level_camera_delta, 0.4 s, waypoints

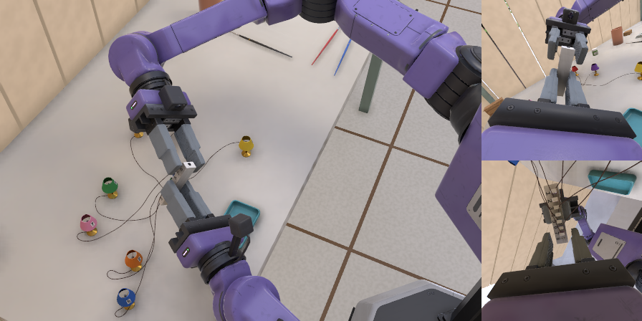R -91 633 487, 41 26 -87, 69 54 48, 36. L -105 672 463, -52 -11 85, 68 55 49, 19. Camera 774, -1 79 61, 100 1 0

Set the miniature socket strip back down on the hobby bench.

R500501500500500500464 L500500500500500500481
